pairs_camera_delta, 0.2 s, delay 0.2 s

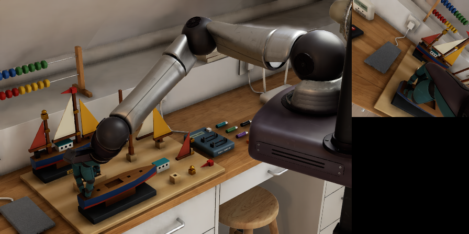R -237 191 1394, -3 91 42, -65 -34 69, 3, tips 15 34 125, 15 60 126, 6 44 72, -10 41 63, -21 39 57. Base. Camera 891, -1 -90 -45

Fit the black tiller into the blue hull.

position x=+0 y=+1 z=+0 rotation rx=+0.0 ry=+0.0 rz=+0.1 grip=+7 thumb thumb_x=+0 thumb_y=-5 thumb_z=+0 index index_x=+0 index_y=+4 index_z=+0 middle middle_x=+0 middle_y=+0 middle_z=+1 ring ring_x=+0 ring_y=+0 ring_z=+1 little little_x=+1 little_y=+0 little_z=+1 | base forward=+0 left=+0 turn_left=+0.0
